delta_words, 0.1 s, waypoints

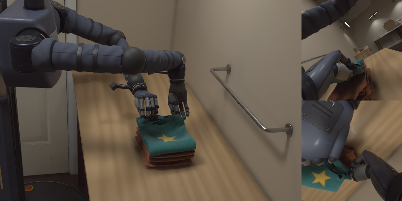R 157 757 1337, 19 55 -81, -3 83 56, 1, tips 15 34 125, 21 50 125, 2 50 126, -12 47 122, -28 49 109. L 30 753 1307, 17 67 -72, -24 74 63, 1, tips 14 -37 124, 22 -52 126, 5 -52 127, -13 -47 122, -28 -49 109. Camera 864, 3 46 89, 100 -7 0

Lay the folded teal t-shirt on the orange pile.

R left 1 down 5 away 5 tipnear 3 tipright 1 close 1t507547472i497473485m503487493r500500500l500500500 L left 2 down 6 away 5 tipnear 4 tipright 1 close 1t508456473i496529485m500516491r500500500l500500500
